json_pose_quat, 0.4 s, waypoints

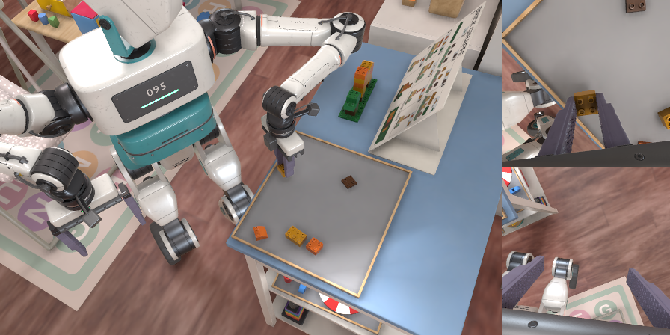R 370 -241 990, 0 0 -100, 0 -100 0, 128. L 346 219 836, 1 0 -100, 100 -1 1, 30. Camera 932 -100 1829, -53 20 -82, 50 86 -11
{"right": {"position": [0.370, -0.241, 0.990], "rotation": [0.001, -1.000, 0.000, 0.000], "gripper": 0.128}, "left": {"position": [0.346, 0.219, 0.836], "rotation": [0.005, 0.711, 0.703, 0.003], "gripper": 0.030}}

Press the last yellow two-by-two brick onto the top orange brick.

{"right": {"position": [0.369, -0.241, 0.990], "rotation": [0.000, -1.000, 0.000, 0.000]}, "left": {"position": [0.296, 0.355, 0.868], "rotation": [0.000, 0.628, 0.778, 0.001], "gripper": 0.000}}
